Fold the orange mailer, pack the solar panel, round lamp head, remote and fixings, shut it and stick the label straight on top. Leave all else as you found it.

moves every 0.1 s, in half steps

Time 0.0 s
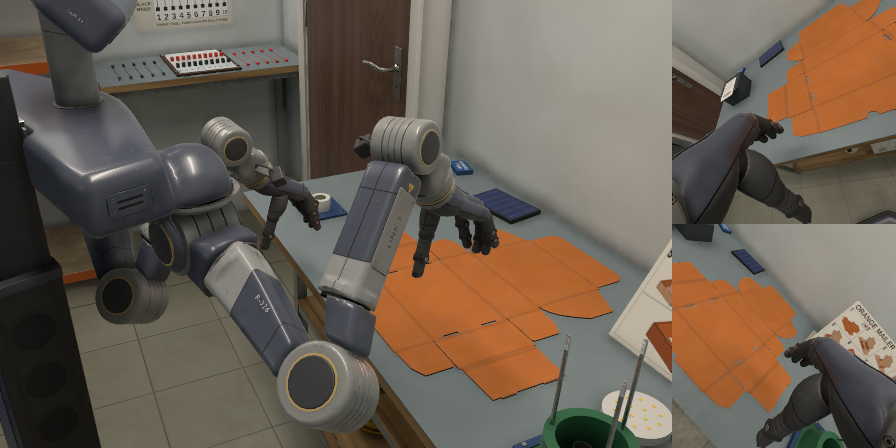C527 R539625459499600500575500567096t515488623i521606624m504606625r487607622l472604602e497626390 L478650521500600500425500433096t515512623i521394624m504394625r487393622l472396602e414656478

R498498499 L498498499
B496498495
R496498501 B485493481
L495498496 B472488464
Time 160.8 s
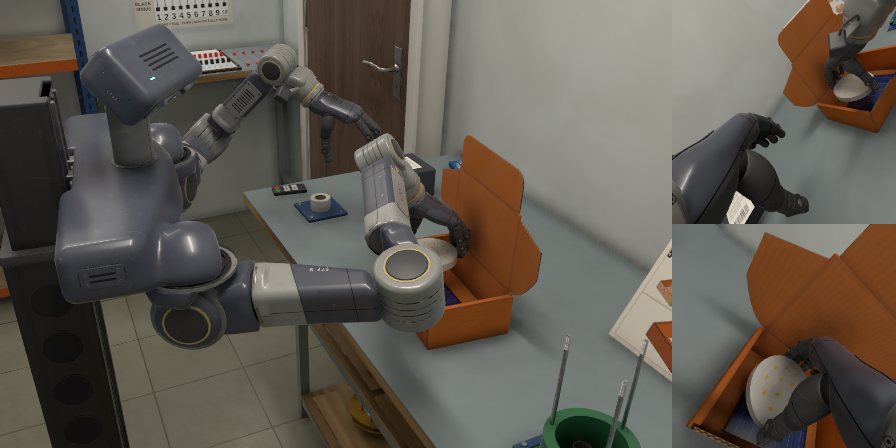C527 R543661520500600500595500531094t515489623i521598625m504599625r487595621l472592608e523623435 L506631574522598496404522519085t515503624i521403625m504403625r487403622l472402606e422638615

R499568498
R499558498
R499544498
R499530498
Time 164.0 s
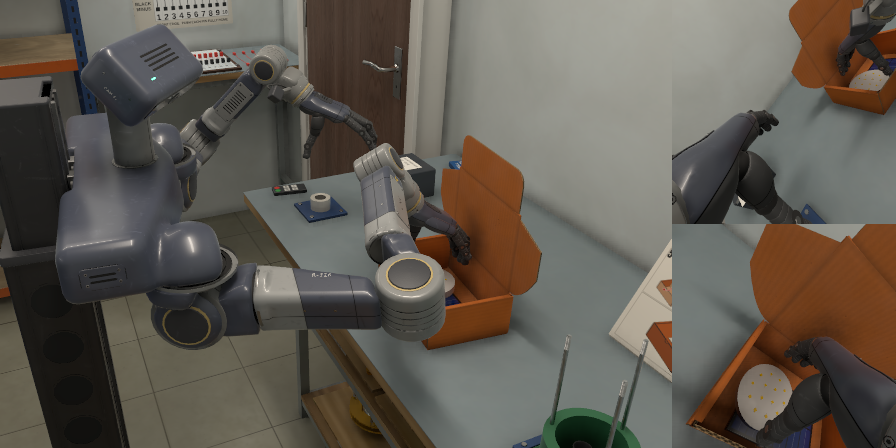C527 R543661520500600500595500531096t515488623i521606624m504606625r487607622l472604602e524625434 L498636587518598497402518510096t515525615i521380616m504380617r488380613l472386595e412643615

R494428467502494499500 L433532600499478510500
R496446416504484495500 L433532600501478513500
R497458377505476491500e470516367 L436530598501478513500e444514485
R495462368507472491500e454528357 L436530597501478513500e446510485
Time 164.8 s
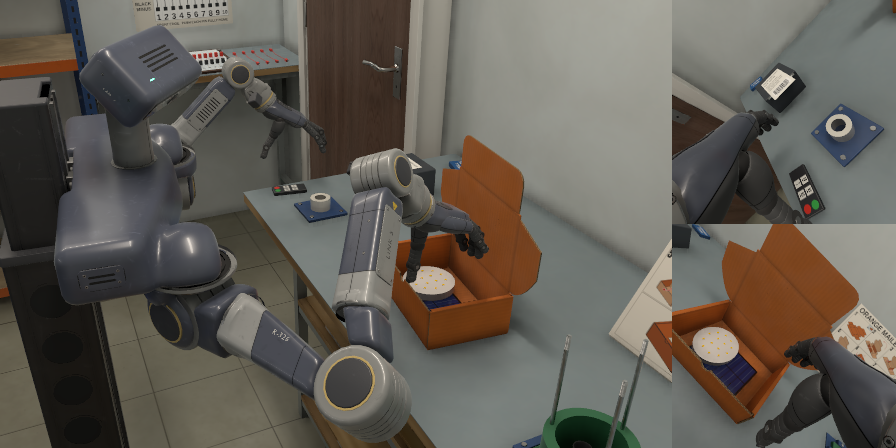C527 R541639476510599509580486558096t515488623i521606624m504606625r487607622l472604602e505634390 L471656630502600500402502479096t515525615i521380616m504380617r488380613l472386595e389655607

R496464370506472493500e427560434 L473580538501492504500
R497462368506472493500e433552450 L488536515501496502500
R497472398504478493500 L498506501
R497488451
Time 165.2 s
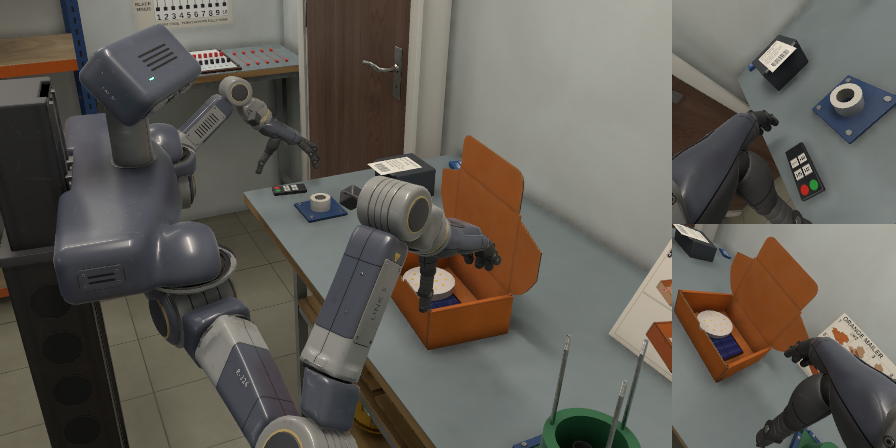C527 R540631450515598515566479572096t515488623i521606624m504606625r487607622l472604602e491645379 L467666635500600500403500475096t515525615i521380616m504380617r488380613l472386595e386661604

R499498489
hold
hold
hold
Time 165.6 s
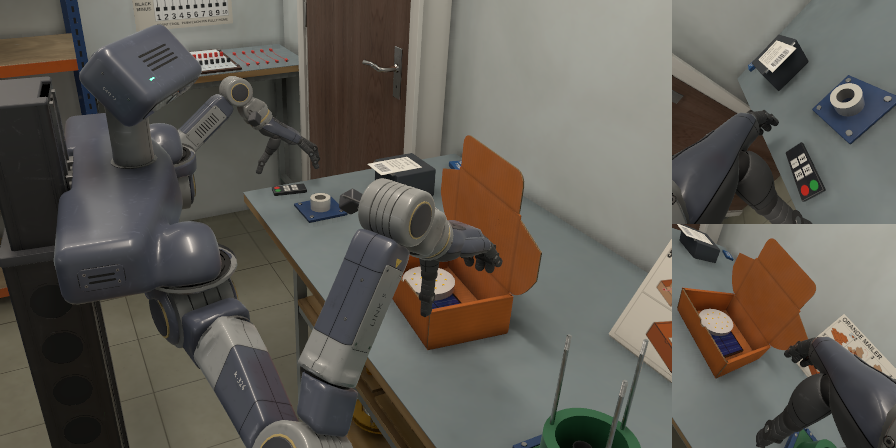C527 R540631449514598515565479573096t515488623i521606624m504606625r487607622l472604602e490645379 L467666635500600500403500475096t515525615i521380616m504380617r488380613l472386595e386661604

hold
hold
L498496499
hold
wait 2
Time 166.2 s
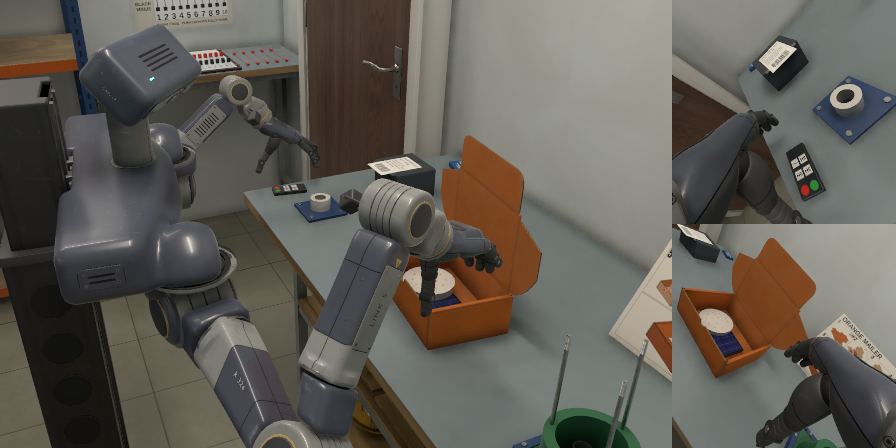C527 R540631449514598515566479573096t515488623i521606624m504606625r487607622l472604602e490645379 L467666635500600500403500475096t515525615i521380616m504380617r488380613l472386595e386660604

L502524499t500494504i500509506m500508506r500508506l499508506
L505548497t500489507i500512507m500511507r500512508
L502550499t500492505i500506504m500503502r500506504l500502502
L498540499t500495501i500502500m500499498r500504502l500499499
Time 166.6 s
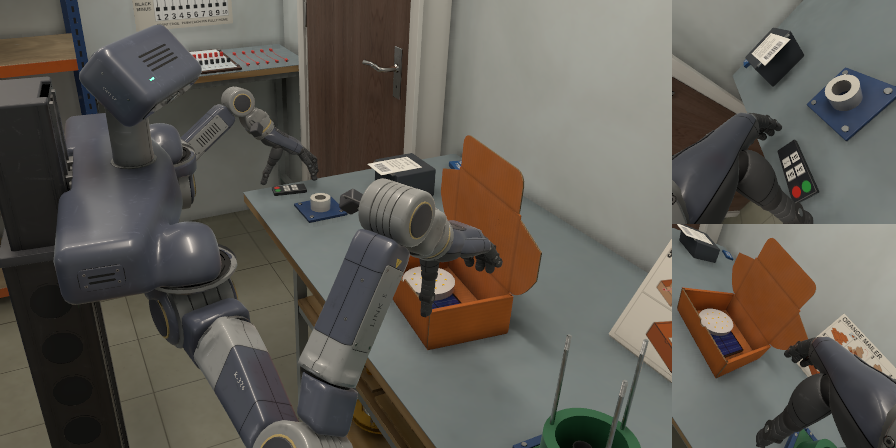C527 R540631449514598515566479573096t515488623i521606624m504606625r487607622l472604602e490645379 L468674635500600500403500475096t515517621i521390622m504388622r488389620l472395602e386666601

L498528499t500499501i500503502m500503502r500503501l500499500
L499514498t500494502i500504501m500502501r500503501
L499506498t500486504i500507502m500504501
Lt500499501i500502501m500503502
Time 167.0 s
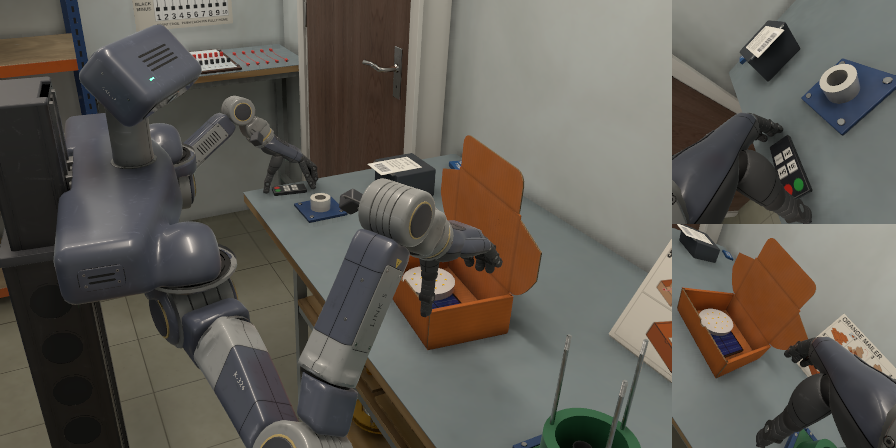C527 R540631449514598515566479573096t515488623i521606624m504606625r487607622l472604602e490645379 L468678634500600500403500475096t515513623i521393624m504389622r488392621l472394601e386669599

hold
hold
L496498499t500499500i500505501m500503501r500503501l500503502
Lt500489502i500512502m500511501r500511501l500508505
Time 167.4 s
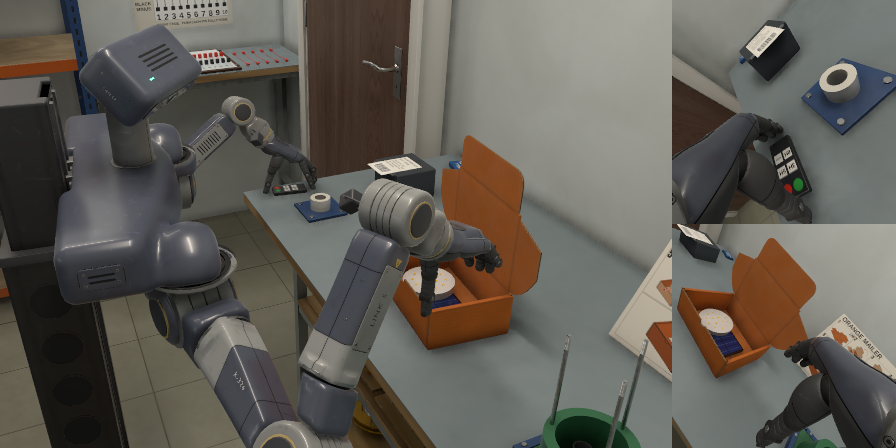C527 R540631449514598515566479573096t515488623i521606624m504606625r487607622l472604602e490645379 L468678634500600500403500475096t515513623i521395624m504392625r488392621l472395602e386669599

Lm500512501l500508505
Lt500487501i500511500m500512500r500512500l500507503
Lt500489500i500509500m500512500r500512500l501509504
Lt500497501i500499500m500498500r500504500l500502501
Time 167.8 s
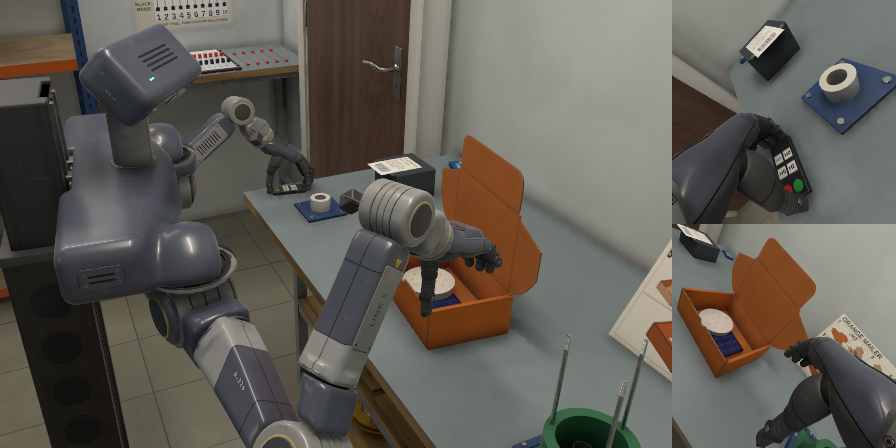C527 R540631449514598515566479573096t515488623i521606624m504606625r487607622l472604602e490645379 L468678634500600500403500475081t515503624i521407625m504406625r488408621l473407608e385669599

Lt500491502i500501501m500497500
Lt500484502i500504501m500498500r500497500
Li500507501m500502500r500501500
L498498499i500509501m500504500r500503500
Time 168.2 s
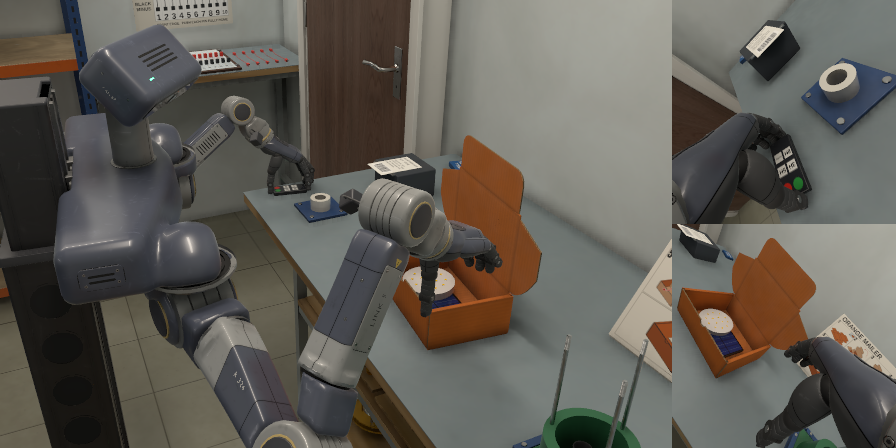C527 R540631449514598515566479573096t515488623i521606624m504606625r487607622l472604602e490645379 L468678634500600500403500475081t515500625i521404626m504403625r487406621l472406607e385669599

L498488499l500501500
L498470499
L498434499e504456524
L498410499e507438533
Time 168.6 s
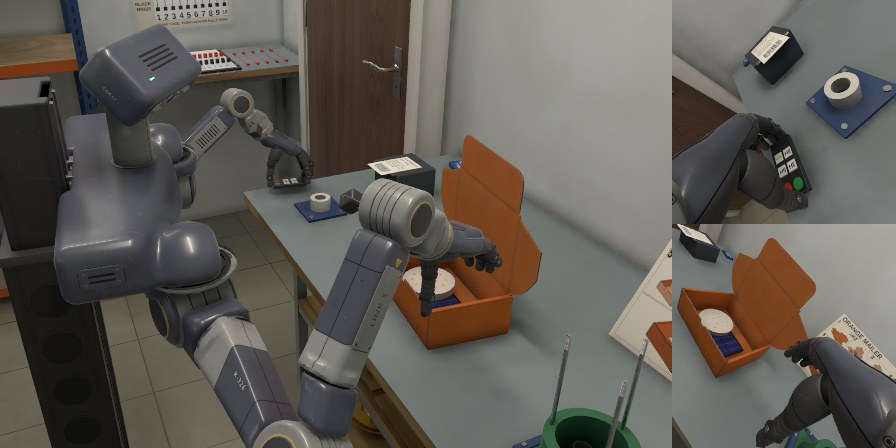C527 R540631449514598515566479573096t515488623i521606624m504606625r487607622l472604602e490645379 L468673634500600500403500475081t515500625i521405626m504403625r487408621l472407608e386664602

L499436498
hold
hold
L498500499
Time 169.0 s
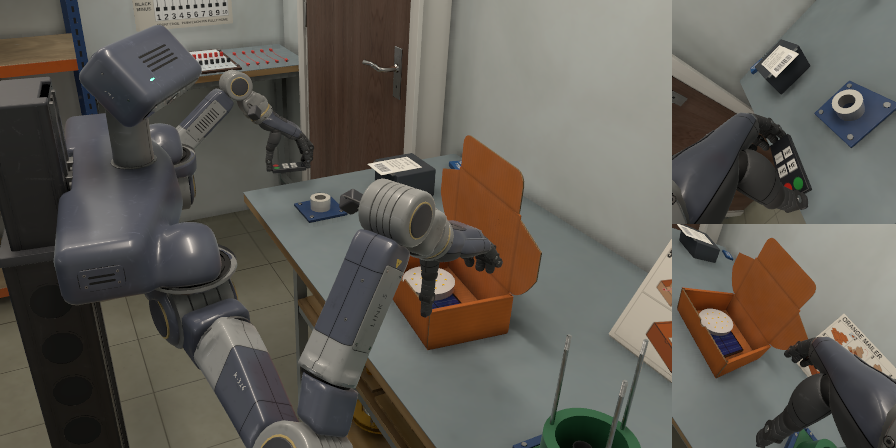C527 R540631449514598515566479573096t515488623i521606624m504606625r487607622l472604602e490645379 L468663634500600500403500475081t515500625i521405626m504403625r487408621l472407608e387659605

hold
hold
L509466482
L521438460
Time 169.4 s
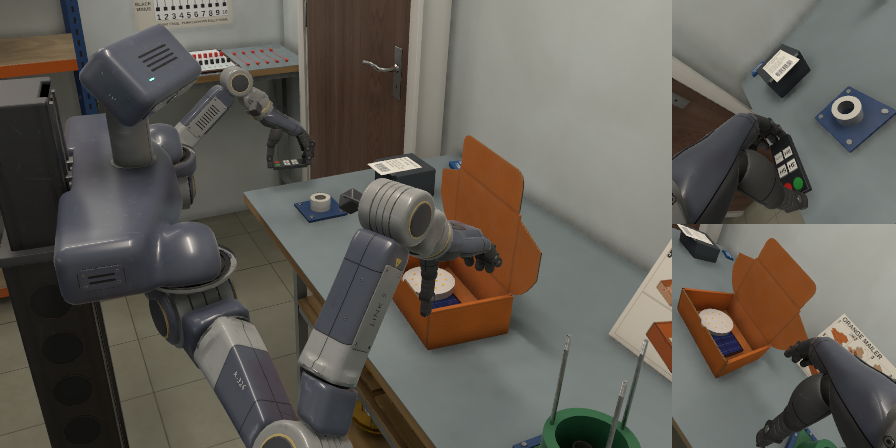C527 R540631449514598515566479573096t515488623i521606624m504606625r487607622l472604602e490645379 L469658632500600500403500475081t515500625i521405626m504403625r487408621l472407607e388657606

L537450433e521462520
L552476410
L557490399500498500500
L558496396
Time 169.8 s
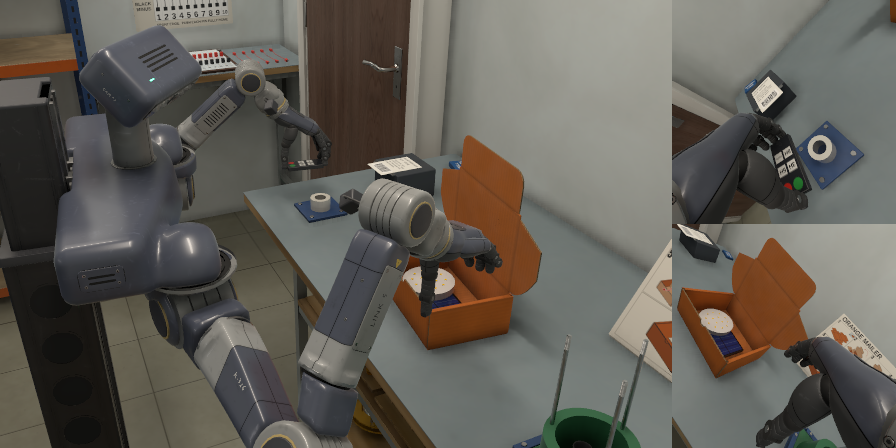C527 R540631449514598515566479573096t515488623i521606624m504606625r487607622l472604602e490645379 L479653615500600500403500474081t515500625i521405626m504403625r487408621l472407607e394651610

L560496396e555474519
L560496396t499488501i499509501r501501500e568466519
L560496396498498499500e578464517
L560496394e590460512
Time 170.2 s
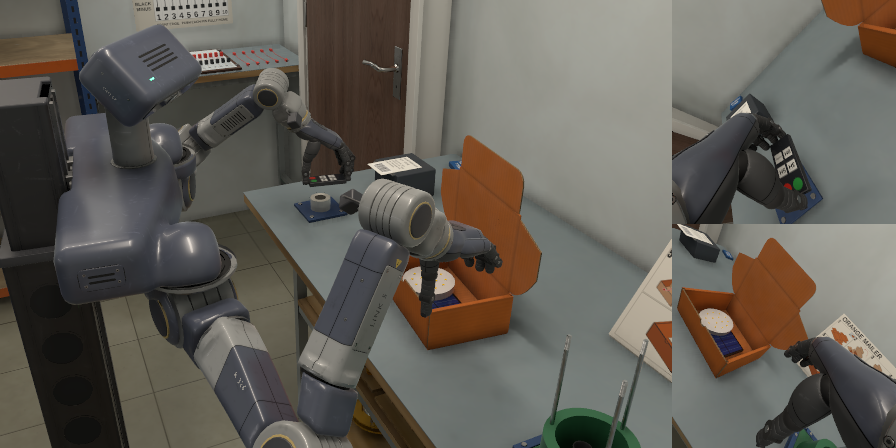C527 R540631449514598515566479573096t515488623i521606624m504606625r487607622l472604602e490645379 L494652589500600500404500473081t514500625i521405626m504403625r487409621l472407607e409644614

L560496394500498500500e600456507
L560496396e607454496
L560496396e612456485
L558496396e614456471
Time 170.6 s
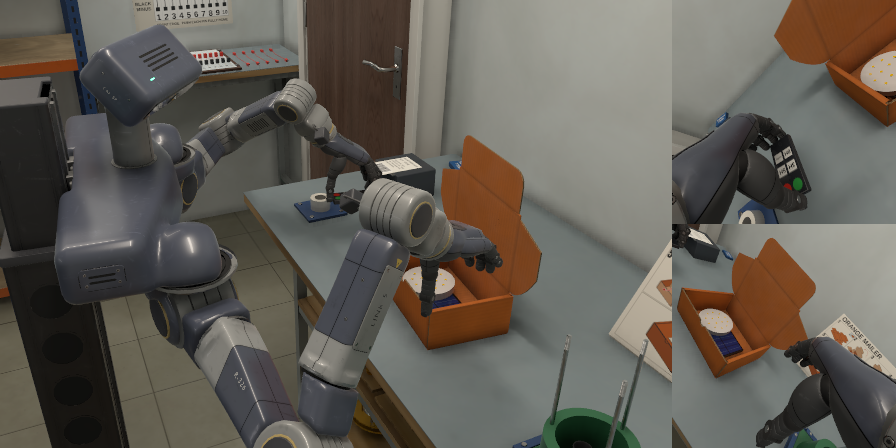C527 R540631449514598515566479573096t515488623i521606624m504606625r487607622l472604602e490645379 L508652565499600500404500473081t514500625i521405626m504403625r487409621l472407607e433634613

L558496396499498498500e610460462
L560496396t501488501
L560496396500498500500
L558496396e598468429
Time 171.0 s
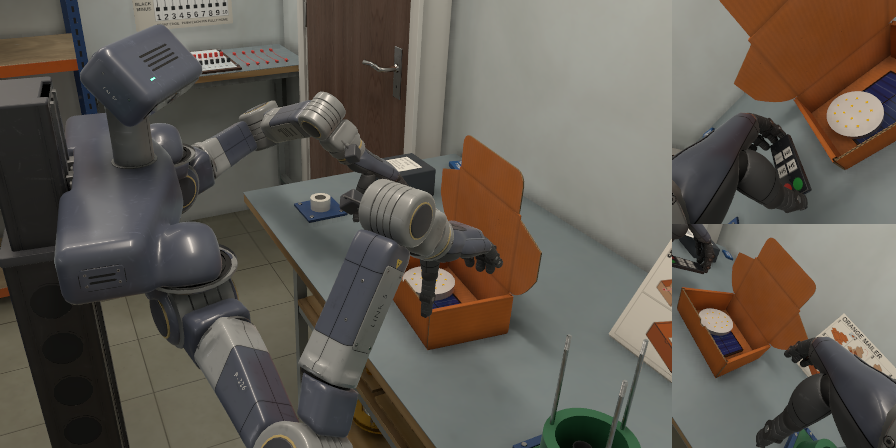C527 R540631449514598515566479573096t515488623i521606624m504606625r487607622l472604602e490645379 L522651542499600500404499471081t515500625i521405626m504404625r487409621l472407607e458626602

L557496397e588472422
L557496397e582480413
R498498501 L559496398499498498500e573484408
L559496398e564484402
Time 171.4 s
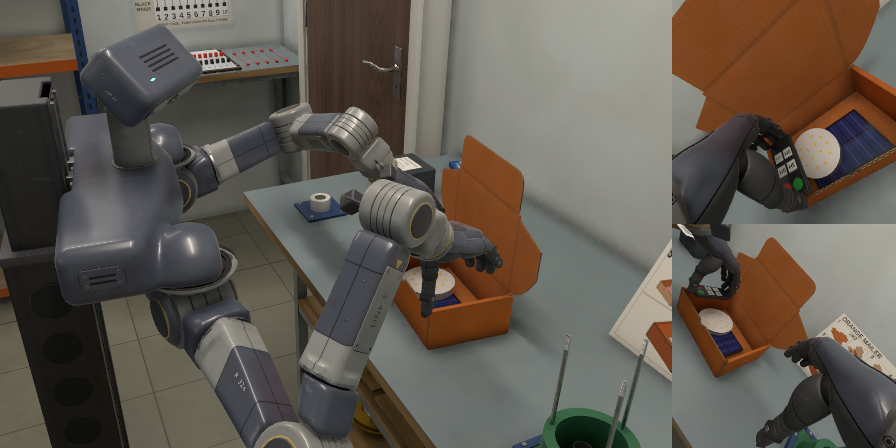C527 R540631449514598515566479573096t515488623i521606624m504606625r487607622l472604602e490645379 L535651519499600500405500470081t515500625i521405626m504404625r487409621l472407607e476620583

L559496398e555486399
L557498399501498498500
L549504414
L539512434
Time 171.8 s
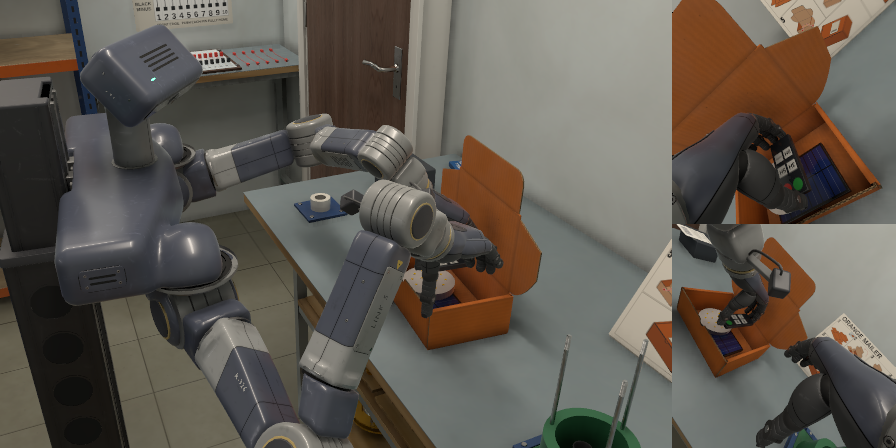C527 R540631449514598515566479573096t515488623i521606624m504606625r487607622l472604602e490645379 L547651498500600501405500469081t515500625i521405626m504404625r487409621l472407607e486618560

L526524466
L513538491
L504554501e502526507
L499566502t502488501i499509501r501500500e501528513
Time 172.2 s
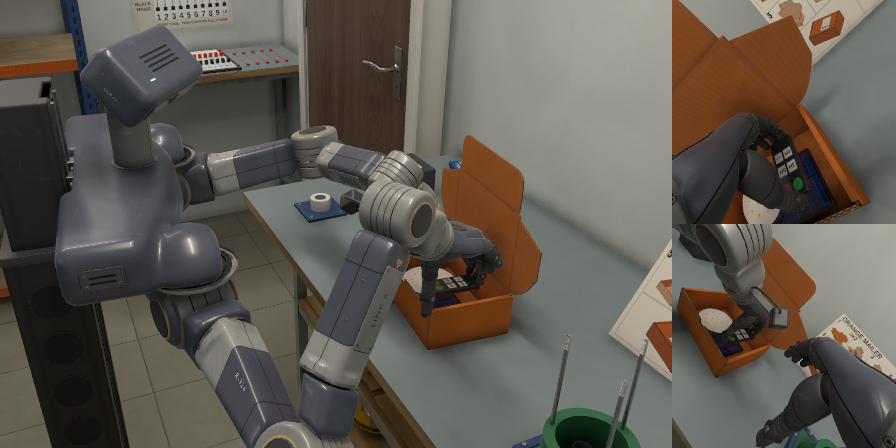C527 R540631449514598515566479573096t515488623i521606624m504606625r487607622l472604602e490645379 L550661494500600501405500469081t515500625i521405626m504404625r487409621l472407607e488622555

L498566501
L498558501
L498544501
L497530503
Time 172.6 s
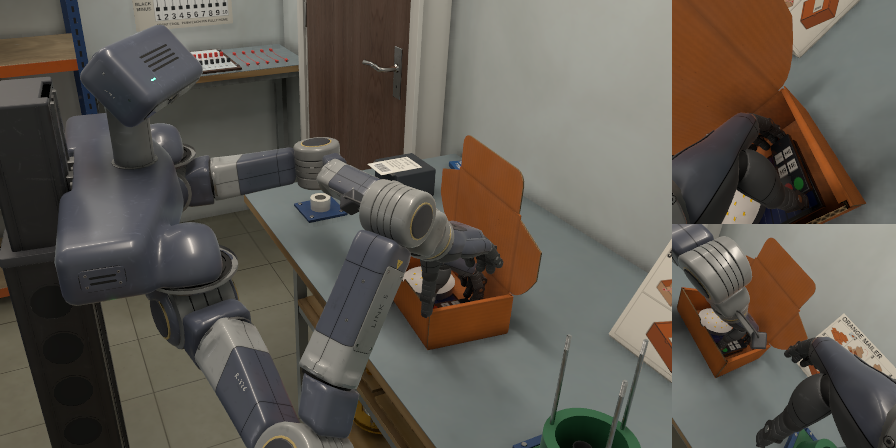C527 R540631449514598515566479573096t515488623i521606624m504606625r487607622l472604602e490645379 L551673495500600500405500469081t516500625i521405626m504404625r488409621l472407607e489629556

L498514501
hold
Lt500488500
L498498501
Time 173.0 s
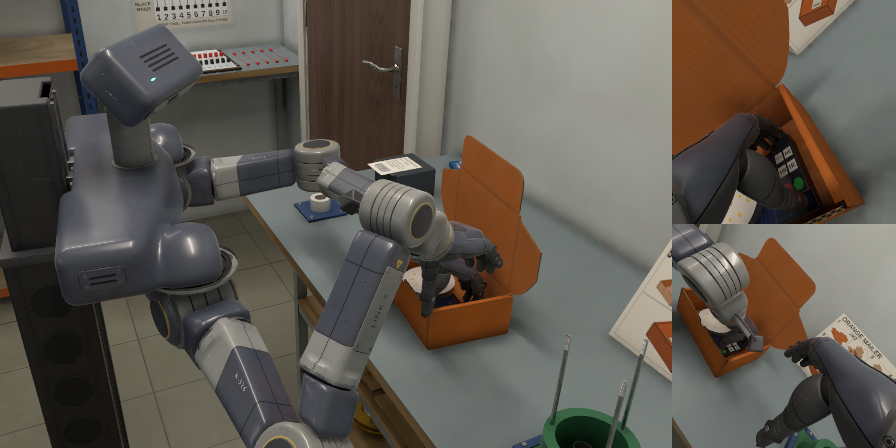C527 R540631449514598515566479573096t515488623i521606624m504606625r487607622l472604602e490645379 L551674494500600500405500469081t516500625i521405626m504404625r488409621l472407607e489630557

hold
hold
L497498503
L496498505
hold
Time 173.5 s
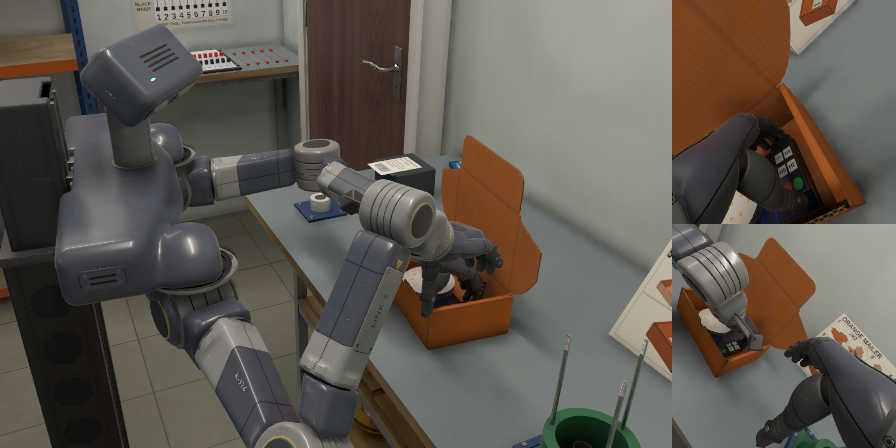C527 R540631449514598515566479573096t515488623i521606624m504606625r487607622l472604602e490645379 L550674495500600500405500469081t516500625i521405626m504404625r488409621l472407607e489630557

L498500501
Lt499488501r501501500
hold
Lt500494501i499505501m500502500r501500500
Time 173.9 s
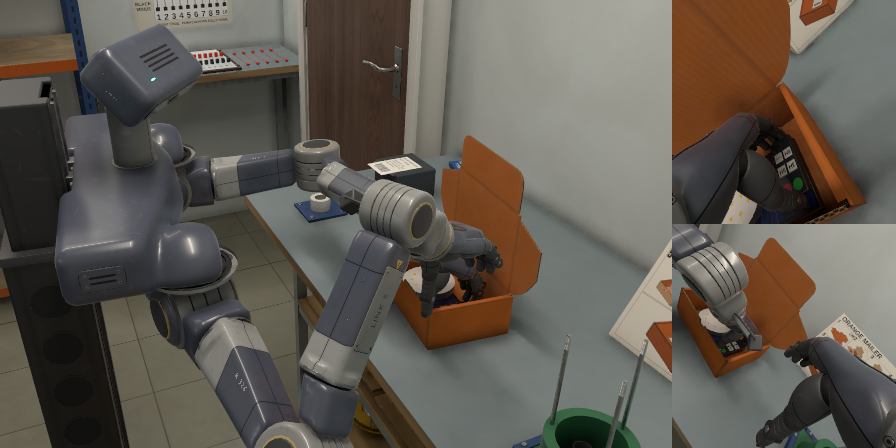C527 R540631449514598515566479573096t515488623i521606624m504606625r487607622l472604602e490645379 L550674495500600500405500469081t515500625i521405626m504404625r488409621l472407607e489630557

Lt501500500i500499500m500500501r500499500
Lt501501500i500498500m500498500r500498500l500498500
Lt501502500i500497500m500497500r500497500
Lt500504500i500497500m500496499r500496500l500496499
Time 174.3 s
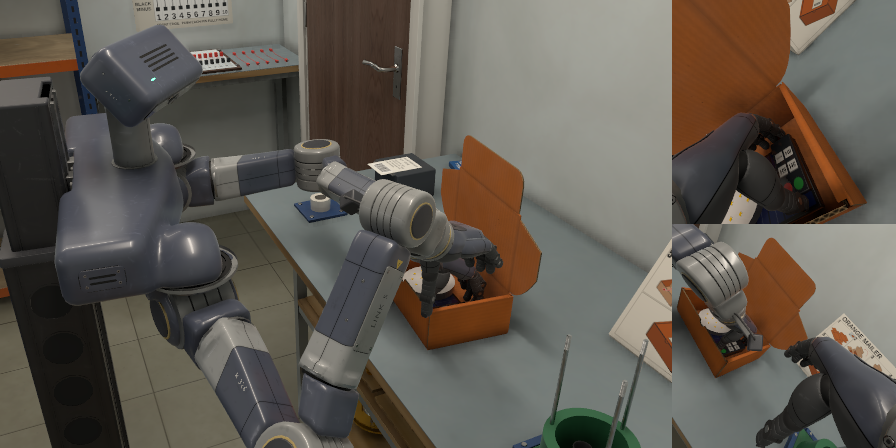C527 R540631449514598515566479573096t515488623i521606624m504606625r487607622l472604602e490645379 L550674495500600500405500469086t516502625i521402626m504401626r488406621l472405607e489630557

Lt500508499i500493499m500493500r500488500l500492496
Lt500509498i500493498m500493499r500490500l501491495
Lm500495500r500492500l500493497
Lt499504499r500496500l499494497
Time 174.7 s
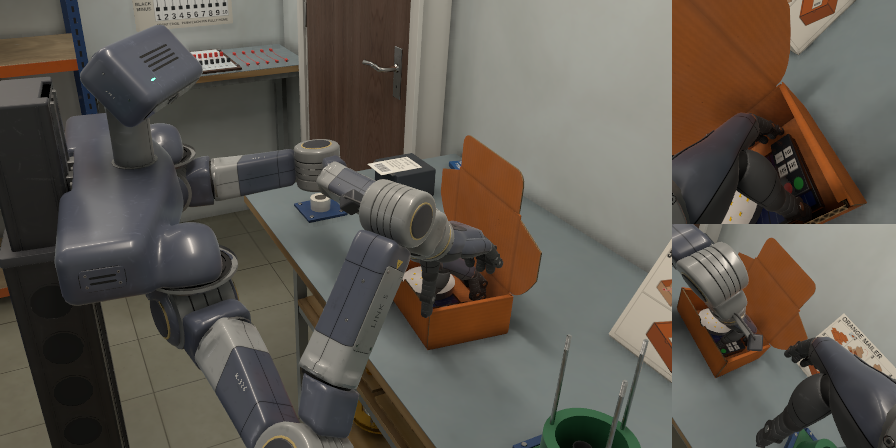C527 R540631449514598515566479573096t515488623i521606624m504606625r487607622l472604602e490645379 L550674495500600500405500469096t516512623i521398625m504394625r488395621l473397603e489630557

Lm500499500r500497500l499497498
hold
hold
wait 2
L498480501l500501501
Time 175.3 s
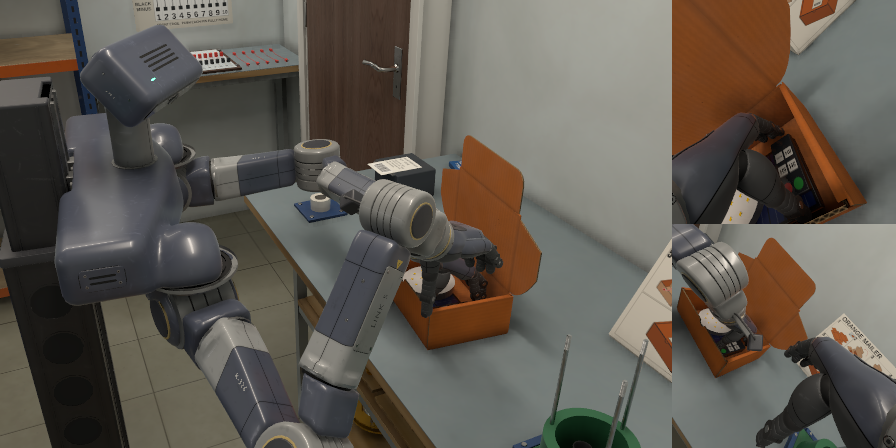C527 R540631449514598515566479573096t515488623i521606624m504606625r487607622l472604602e490645379 L550674495500600500405500469096t515513623i521398625m504393625r488392621l472395601e489630557

L496448501
L494418498l500500501e499456489
L492396500e495440488
L478402527499506498500
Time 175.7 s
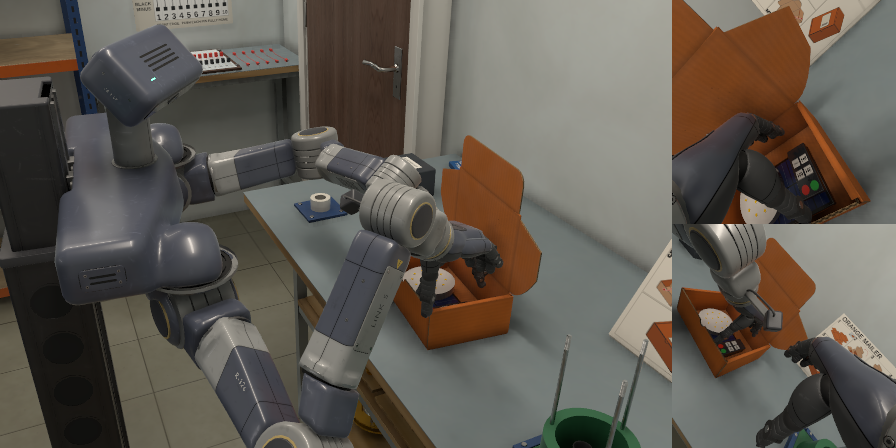C527 R540631449514598515566479573096t515488623i521606624m504606625r487607622l472604602e490645379 L550658495500600500405500469096t515513623i521398625m504393625r488392621l472396603e488621556

L455436575500514494500
L438460614500520492500e448494631
L431468622500522492500e432504633
L432468620500522492500e418514627
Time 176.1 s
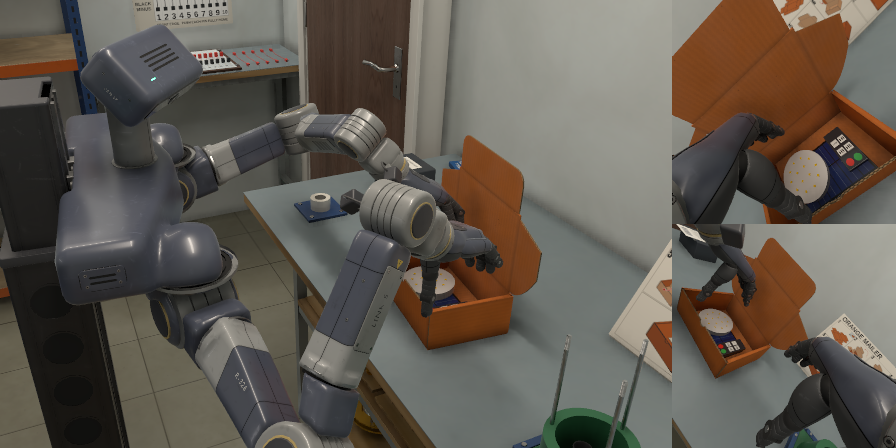C527 R540631449514598515566479573096t515488623i521606624m504606625r487607622l472604602e490645379 L538647516507600500402506482096t515513623i521398625m504393625r488392621l472397603e477619580

L432470618500522492500e406522615
L432468618500522492500e397532602
L432468620500522492500e388542590
L432470620500522492500e384550574
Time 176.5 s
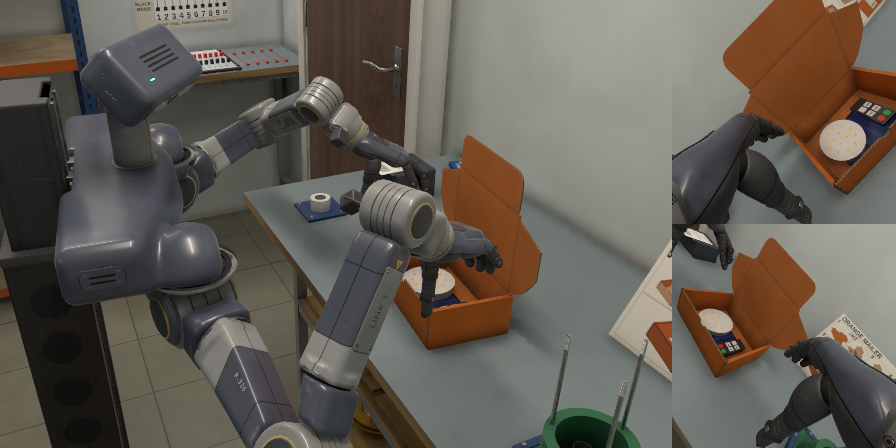C527 R540631449514598516566479573096t515488623i521606624m504606625r487607622l472604602e490645379 L524640542513599499401513499096t515513623i521398625m504393625r488392621l472397603e454626604

L432470620502522492500e385554558
L434468621502522492500e391558541
L434468619500522492500e402558525
L448476591500518494500e430542512
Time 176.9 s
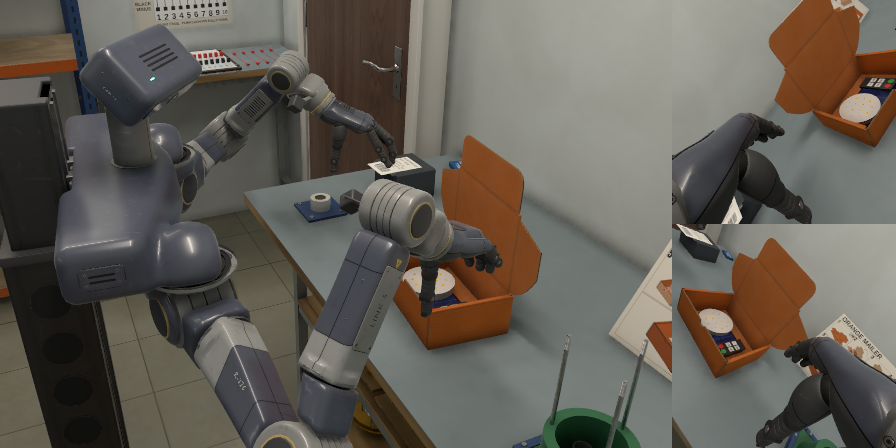C527 R540631449514598516566479573096t515488623i521606624m504606625r487607622l472604602e490645379 L510633568520598497403520516096t515513623i521398625m504393625r488392621l472397603e430638614

L474488543
hold
L500500500
hold
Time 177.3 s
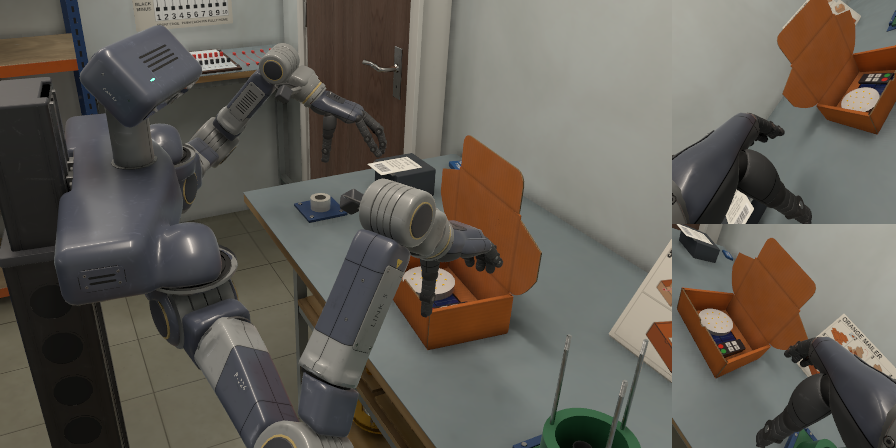C527 R540631449514598515566479573096t515488623i521606624m504606625r487607622l472604602e490645379 L507631573521598496404521519096t515513623i521398625m504393625r488392621l472397603e426641614

B500502497
B499507488
B499513474
B499520461
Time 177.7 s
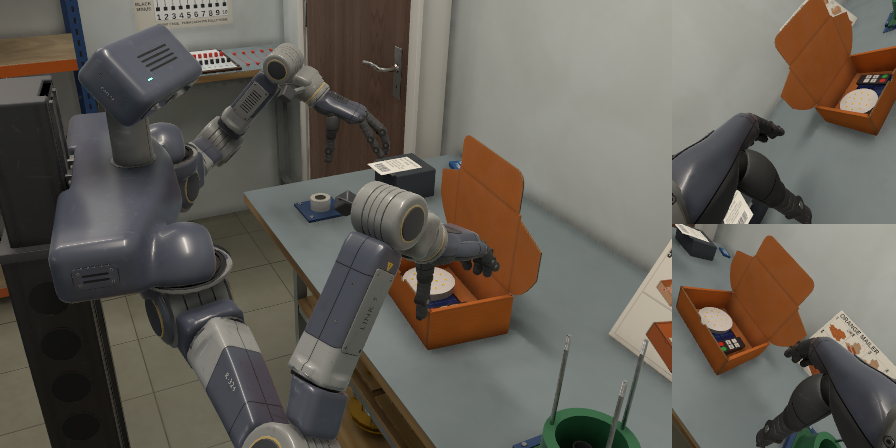C527 R538631447515598515568479570096t515488623i521606624m504606625r487607622l472604602e485645378 L509631572520598496405521523096t515513623i521398625m504393625r488392621l472397603e430641616

B499526450
B498531441
B498534434
B499537429
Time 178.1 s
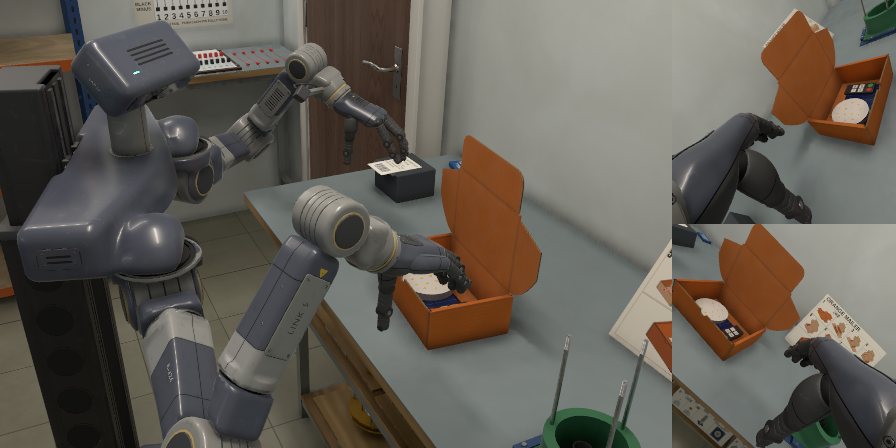C527 R525631438517598512580479557096t515488623i521606624m504606625r487607622l472604602e461645380 L519631567519598492410521539096t515513623i521398625m504393625r488392621l472397603e449640624

B499538427
B499538428
B499536431
B499533436
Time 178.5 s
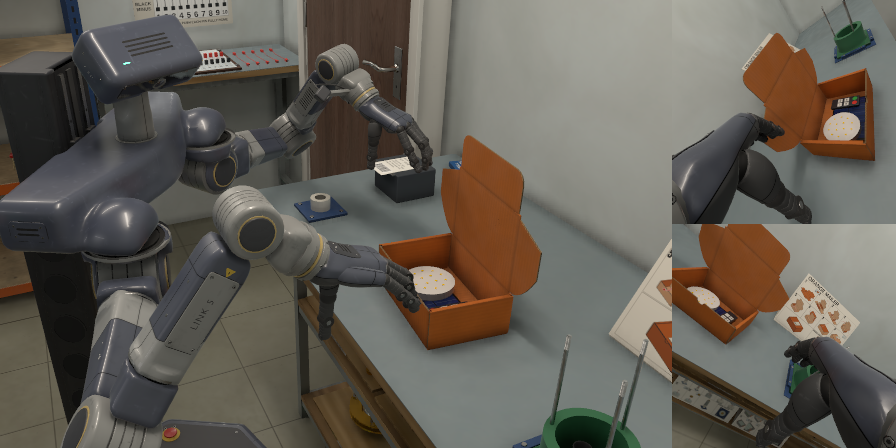C527 R509631431519598508589479540096t515488623i521606624m504606625r487607622l472604602e432645388 L528631559517598488420521556096t515513623i521398625m504393625r488392621l472397603e474640628

B499528445
B499523455
B499517467
B499510479
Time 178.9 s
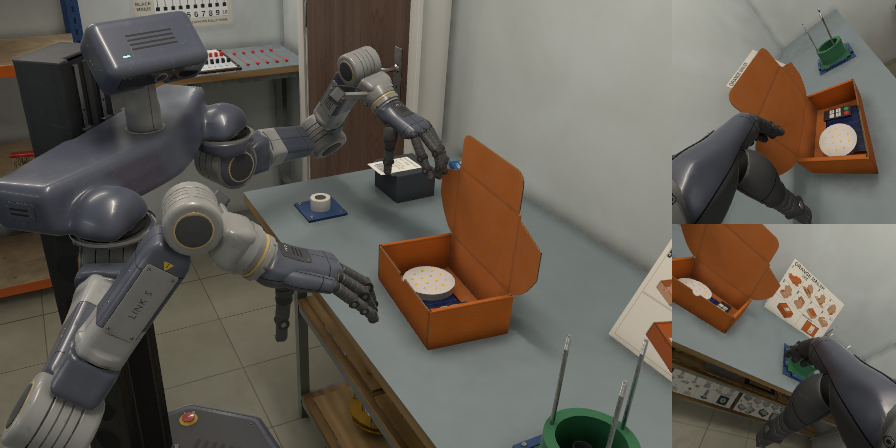C527 R495631428520598505595479524096t515488623i521606624m504606625r487607622l472604602e414645396 L535631550515598485431521569096t515513623i521398625m504393625r488392621l472397603e490640628

hold
hold
hold
hold
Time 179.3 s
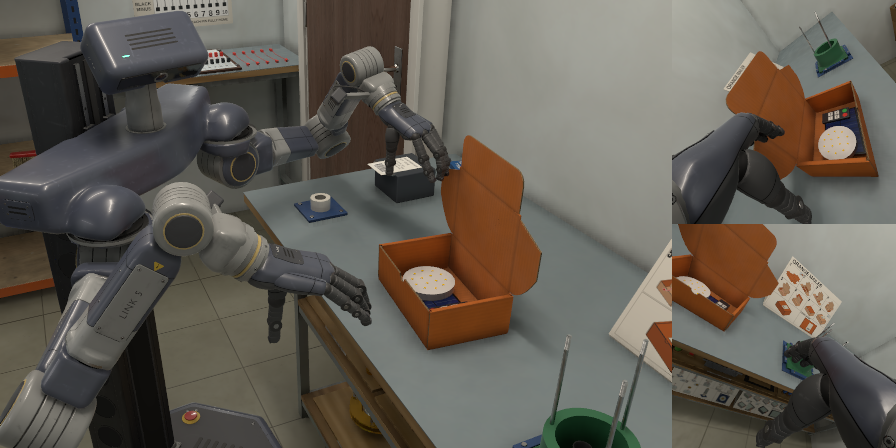C527 R493631427520598505595479523096t515488623i521606624m504606625r487607622l472604602e412645397 L536631549515598485432521570096t515513623i521398625m504393625r488392621l472397603e492640628

hold
hold
Le483474516
Le464448534
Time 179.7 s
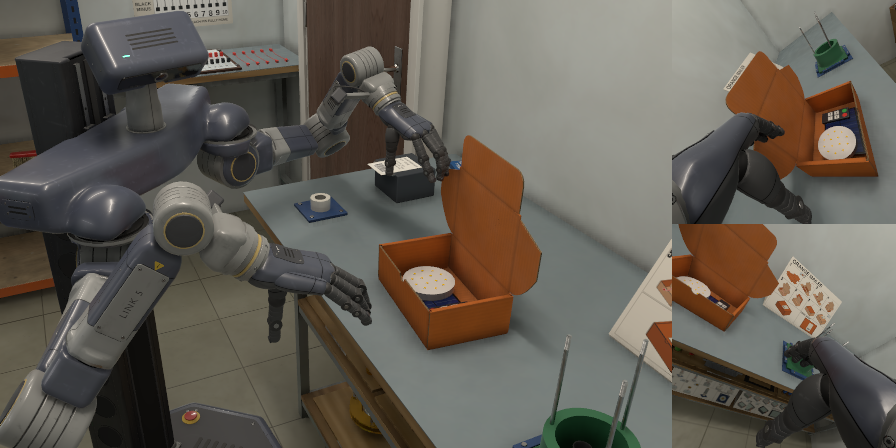C527 R493631427520598505595479523096t515488623i521606624m504606625r487607622l472604602e412645397 L536631549515598485432521570096t515513623i521398625m504393625r488392621l472397603e490638630

L498498501e456436533
Le455438529
Le456442523
Le472462513
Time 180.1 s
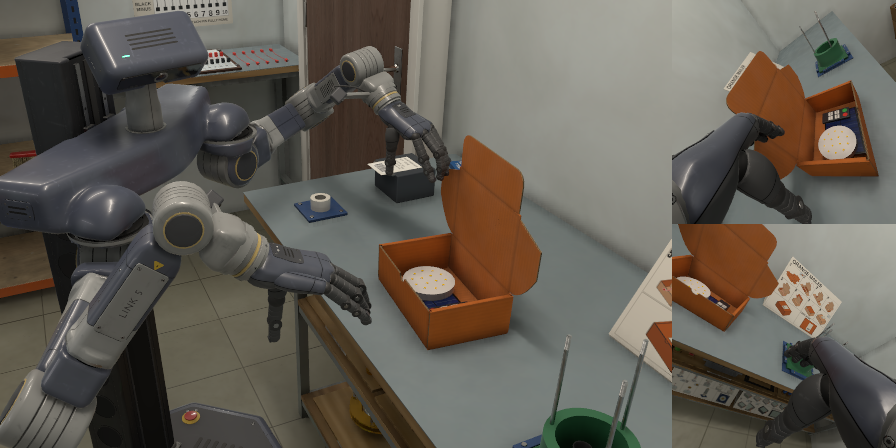C527 R493631427520598505595479523096t515488623i521606624m504606625r487607622l472604602e412645397 L536631549515598486431521570096t515513623i521398625m504393625r488392621l472397603e480624636

hold
hold
L468524541499490502500
L438548581501480504500e408544549
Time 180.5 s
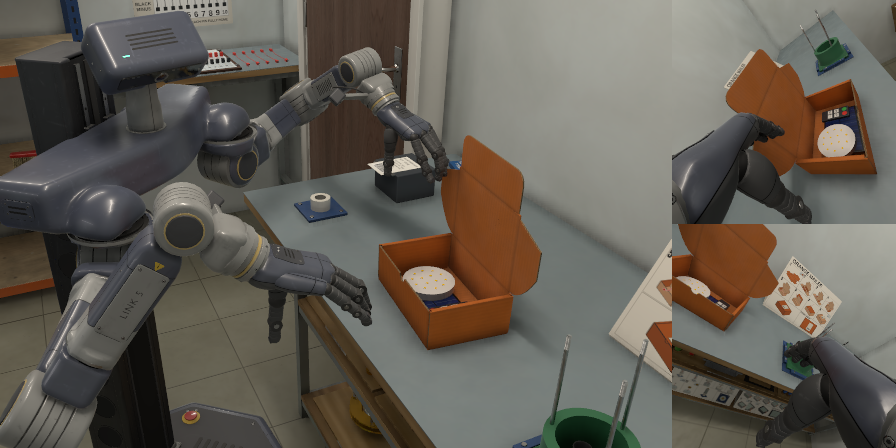C527 R493631427520598505595479523096t515488623i521606624m504606625r487607622l472604602e412645397 L533634552514598486429520568096t515513623i521398625m504393625r488392621l472397603e475625639

L427556598501478504500e383554549
Re500500500 L430556597501478504500e383568534
L445552595501478504500e407592514
L467542597502478507500e447608496
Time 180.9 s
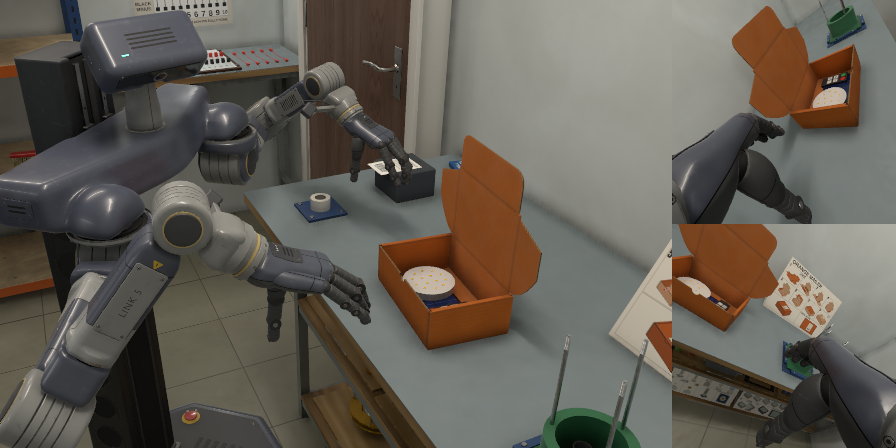C527 R493631427520598505595479523096t515488623i521606624m504606625r487607622l472604602e412645397 L519646574514598488418518554096t515513623i521398625m504393625r488392621l472397603e450641647

L507526602502478507500e499598481
L542512605502476507500e526564480
L563506604504476507500
L571500604504476507500
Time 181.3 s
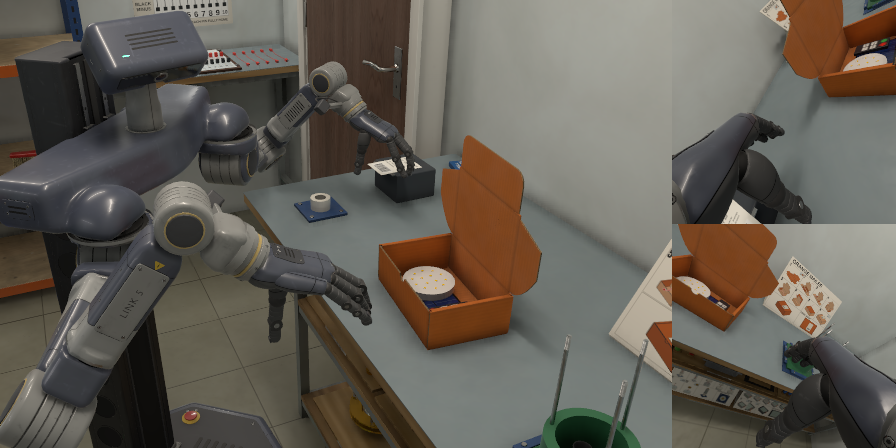C527 R493631427520598505595479523096t515488623i521606624m504606625r487607622l472604602e412645397 L526650596511599492409514539096t515513623i521398625m504393625r488393621l472397603e451656644

L575498606504474507500
L577498606503474505500e524470504
L577498606503474505500e528462504
L577498606503474505500e533464501
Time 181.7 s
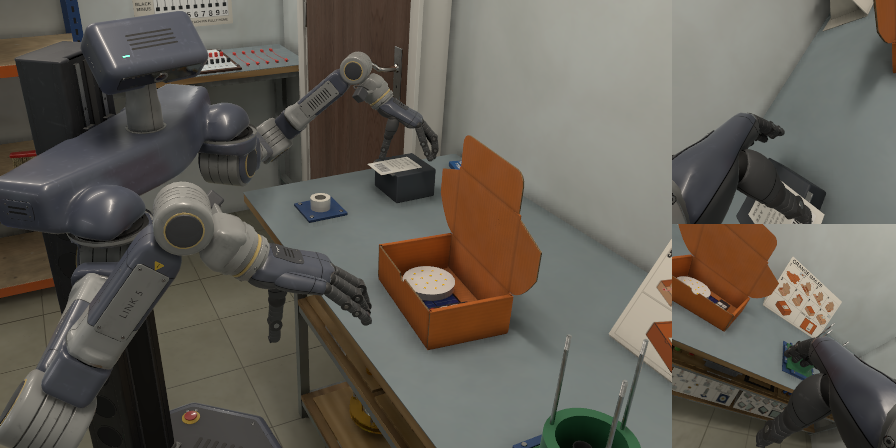C527 R493631427520598505595479523096t515488623i521606624m504606625r487607622l472604602e412645397 L540650617508600494403509523096t515513623i521398625m504393625r488393621l472397603e456650645

L577498606505476505500e542460497
L577498606505476504500e550460493
L577500604503474503500e555458488
L577504604503474505500e564456480
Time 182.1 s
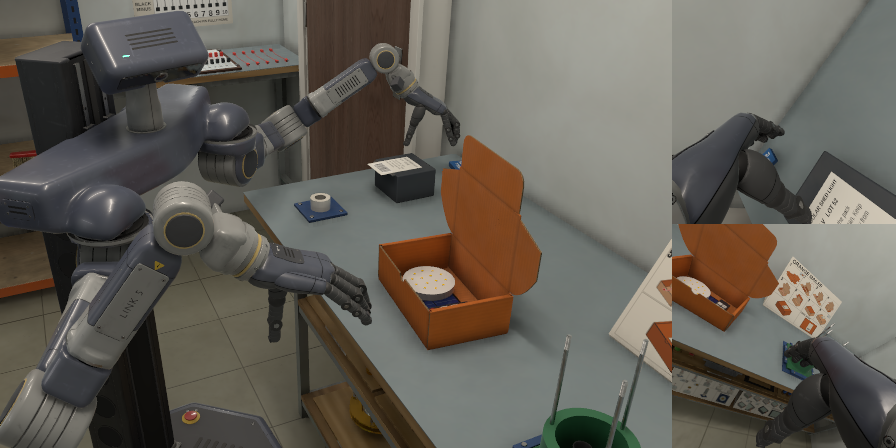C527 R493631427520598505595479523096t515488623i521606624m504606625r487607622l472604602e412645397 L559650643504600497400504502096t515513623i521398625m504393625r488393621l472397603e466641643

L573520597505478504500e563464476
L565544586505480504500
L558570576503480503500
L549584563504484501500
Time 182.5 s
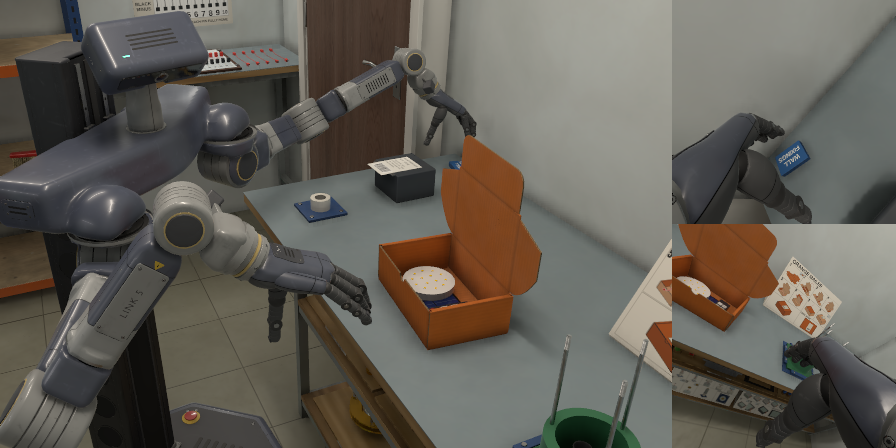C527 R493631427520598505595479523096t515488623i521606624m504606625r487607622l472604602e412645397 L574659663500600498401500486096t515513623i521398625m504393625r488392621l472397603e480636637

L527558537504492501500
L509518511
hold
hold
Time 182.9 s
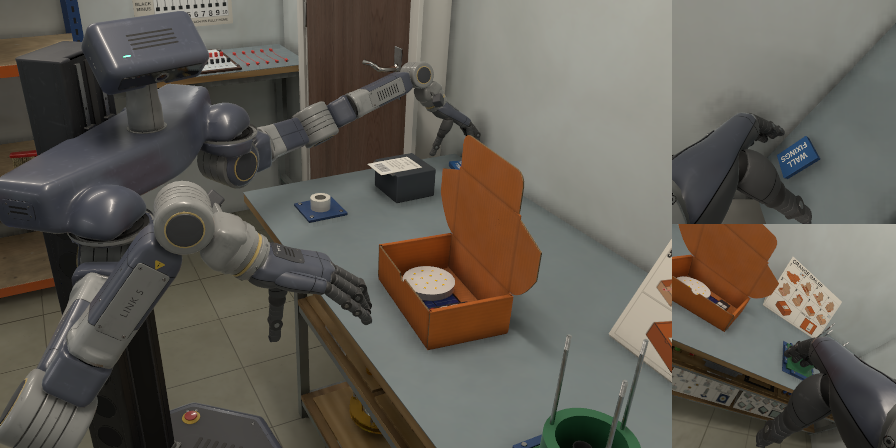C527 R493631427520598505595479523096t515488623i521606624m504606625r487607622l472604602e412645397 L577667668500600499402500482096t515513623i521398625m504393625r488393621l472397603e485636634

L499500498
hold
L498512499
L496534499
